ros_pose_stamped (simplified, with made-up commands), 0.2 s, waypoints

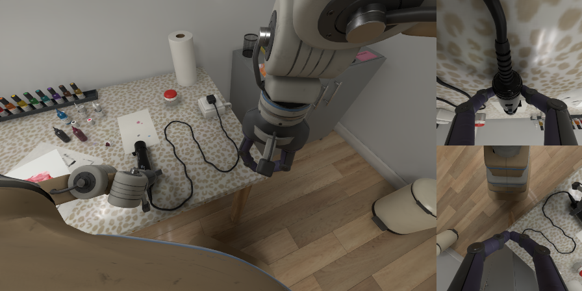R 282 24 286, 0 0 -100, 0 100 0, 0, tips 0 -5 146, 0 6 146. L 257 371 30, 41 42 -81, -71 70 0, 34, tips 0 24 145, 0 -26 146. Camera 89 31 596, 55 23 -80, 39 -92 0
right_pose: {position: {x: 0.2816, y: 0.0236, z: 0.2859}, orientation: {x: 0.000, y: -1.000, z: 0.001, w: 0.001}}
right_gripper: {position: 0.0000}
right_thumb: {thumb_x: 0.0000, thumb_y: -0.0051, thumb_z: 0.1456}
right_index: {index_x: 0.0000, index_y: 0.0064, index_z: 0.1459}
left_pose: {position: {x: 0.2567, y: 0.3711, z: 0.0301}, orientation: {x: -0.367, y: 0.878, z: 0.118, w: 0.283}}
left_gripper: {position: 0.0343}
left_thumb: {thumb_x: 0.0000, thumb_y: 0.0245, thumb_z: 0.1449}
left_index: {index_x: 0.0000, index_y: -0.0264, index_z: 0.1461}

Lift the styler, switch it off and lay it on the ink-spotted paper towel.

right_pose: {position: {x: 0.2863, y: 0.0268, z: 0.2828}, orientation: {x: 0.000, y: -1.000, z: 0.001, w: 0.001}}
right_thumb: {thumb_x: 0.0000, thumb_y: 0.0009, thumb_z: 0.1426}
right_index: {index_x: 0.0000, index_y: -0.0026, index_z: 0.1419}
left_pose: {position: {x: 0.2677, y: 0.3646, z: 0.0561}, orientation: {x: -0.347, y: 0.876, z: 0.126, w: 0.309}}
left_gripper: {position: 0.0192}
left_thumb: {thumb_x: 0.0000, thumb_y: -0.0055, thumb_z: 0.1319}
left_index: {index_x: 0.0000, index_y: 0.0186, index_z: 0.1221}
